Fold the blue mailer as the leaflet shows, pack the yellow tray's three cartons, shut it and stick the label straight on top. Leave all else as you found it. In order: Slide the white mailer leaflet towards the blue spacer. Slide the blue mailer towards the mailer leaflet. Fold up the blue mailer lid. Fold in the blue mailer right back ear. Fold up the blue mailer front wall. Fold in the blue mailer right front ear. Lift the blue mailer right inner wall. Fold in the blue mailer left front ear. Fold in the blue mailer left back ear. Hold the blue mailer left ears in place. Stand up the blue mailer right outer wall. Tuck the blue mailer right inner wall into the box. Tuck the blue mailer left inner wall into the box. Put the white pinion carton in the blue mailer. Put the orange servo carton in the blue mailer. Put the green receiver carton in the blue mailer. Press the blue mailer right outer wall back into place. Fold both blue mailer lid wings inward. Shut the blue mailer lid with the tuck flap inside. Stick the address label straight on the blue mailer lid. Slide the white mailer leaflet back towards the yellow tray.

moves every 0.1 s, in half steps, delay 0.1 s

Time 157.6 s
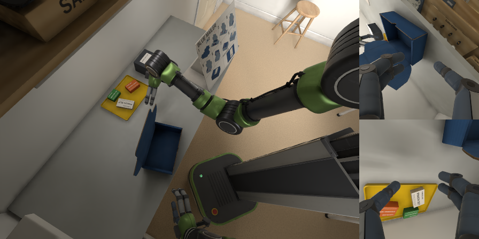C567 R476680354480594471492469405067t500457646i512541646m488541647e560635312 L512672240471564571487571430052t500535646i512467646m488466647e614639196

R355502498545482499500
R352504495544482501500
R360504492541482502500
R398502492530486501500
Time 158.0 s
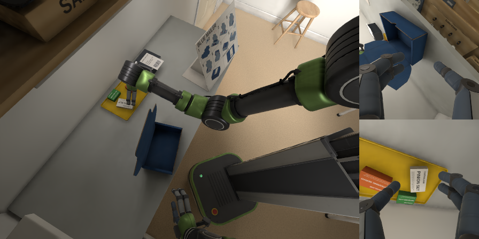C567 R455681355483598490501490401067t500457646i512541646m488541647e548631313 L512672240471564571487571430052t500535646i512467646m488466647e614639196

R441500494
hold
hold
hold
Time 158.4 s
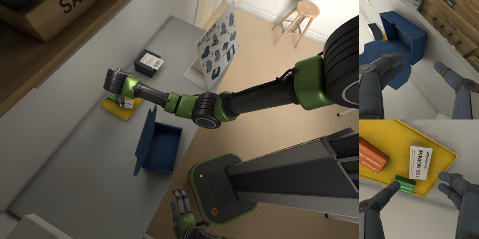C567 R445681354483599499506500400067t500457646i512541646m488541647e538626312 L512672240471564571487571430052t500535646i512467646m488466647e614639196

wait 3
L502498496
R504498497
hold
hold
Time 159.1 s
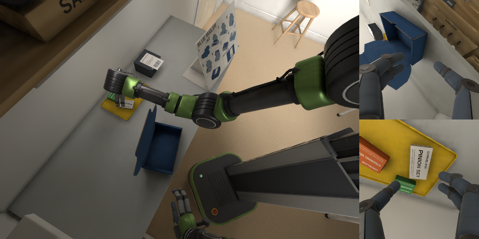C567 R445682354483599499506500400067t500457646i512541646m488541647e538626312 L512672240471564571487571430052t500535646i512467646m488466647e614639195

hold
R506528496500502496500
R509556495502502492500
R511574494500502491500
R509574495501502494500
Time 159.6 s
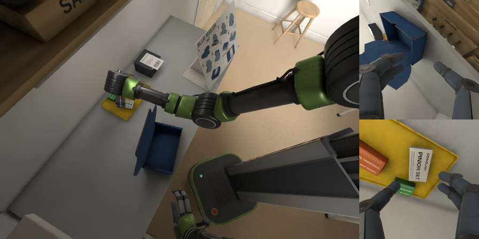C567 R446686354485599499505500400067t500457646i512541646m488541647e537625312 L512672240471564571487571430052t500535646i512467646m488466647e614639195

R506566496
R504558497
R504542497
R504524497
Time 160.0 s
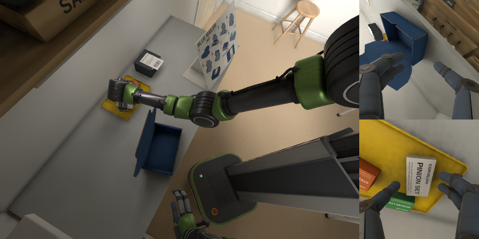C567 R446696354488599499504500400067t500457646i512541646m488541647e536624312 L512672240471564571487571430052t500535646i512467646m488466647e614639196

hold
hold
hold
Rt500504500i500496500m500496500
Rt500505500i500495500m500495500
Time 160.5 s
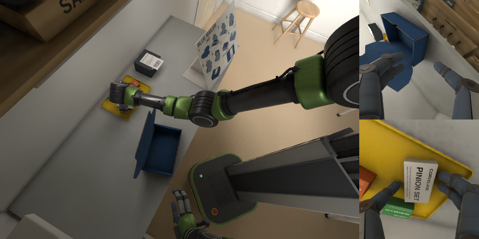C567 R446699353488599499504500400067t500457646i512541646m488541647e535624312 L512672240471564571487571430052t500535646i512467646m488466647e614639195

Rt500505500m500495500
Rt500505500i500495500m500495500
Rt500505500i500495500m500495500
Rt500505500m500495500
